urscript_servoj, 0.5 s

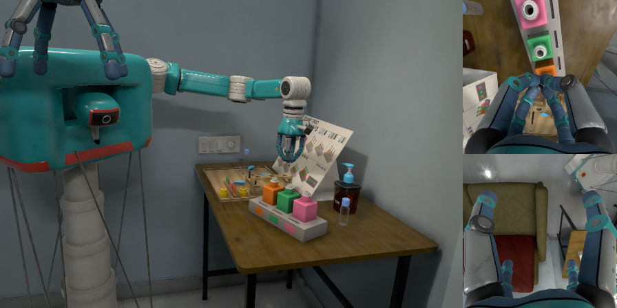R joints 110 63 -83 71 -68 106 123, 513 -319 1215, 0 0 -100, 0 100 0, 126, tips 0 -73 123, 72 0 123, 0 72 123, -72 0 123. L joints 63 58 -51 80 -99 96 -50, 533 362 957, 0 0 -100, 16 -99 0, 6, tips 0 9 123, 8 0 123, 0 -10 123, -11 0 123. Torso joints 458. Base. Camera 895 -562 1222, -51 82 -26, 84 53 3
servoj([1.9283, 1.1072, -1.4404, 1.2395, -1.1855, 1.8466, 2.1454]) # right
rq_move(0) # right
set_thumb([0.000, -0.073, 0.123]) # right
set_index([0.072, 0.000, 0.123]) # right
set_middle([0.000, 0.072, 0.123]) # right
set_ring([-0.072, 0.000, 0.123]) # right
servoj([1.1025, 1.0204, -0.8875, 1.3967, -1.7321, 1.6762, -0.8642]) # left
rq_move(243) # left
set_thumb([0.000, 0.009, 0.123]) # left
set_index([0.008, 0.000, 0.123]) # left
set_middle([0.000, -0.010, 0.123]) # left
set_ring([-0.011, 0.000, 0.123]) # left
set_torso([0.458])
set_base([0.000, 0.000, 0.0000])

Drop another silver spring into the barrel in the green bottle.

servoj([1.9281, 1.1063, -1.4405, 1.2377, -1.1851, 1.8473, 2.1445]) # right
servoj([1.1121, 0.9497, -0.9166, 1.3145, -1.7661, 1.6407, -0.8809]) # left
rq_move(255) # left
set_thumb([0.000, 0.004, 0.121]) # left
set_index([-0.001, 0.000, 0.119]) # left
set_middle([0.000, -0.002, 0.119]) # left
set_ring([-0.002, 0.000, 0.119]) # left
set_base([0.000, 0.000, 0.0002])
